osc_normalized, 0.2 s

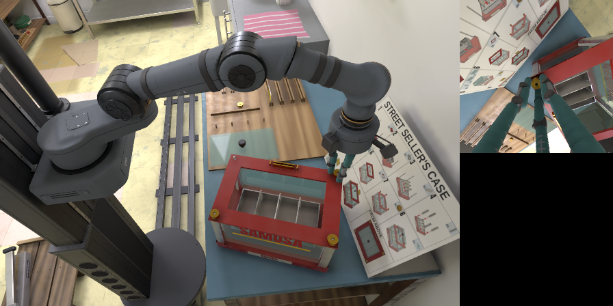R 701 -64 201, 0 1 -100, -11 -99 -1, 23. Base. Camera 441 -501 875, -3 63 -77, 99 -8 -10

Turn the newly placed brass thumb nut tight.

[0.000, 0.000, 0.000, -0.001, -0.002, -0.224, 0.44, 0.000, 0.000, 0.000]
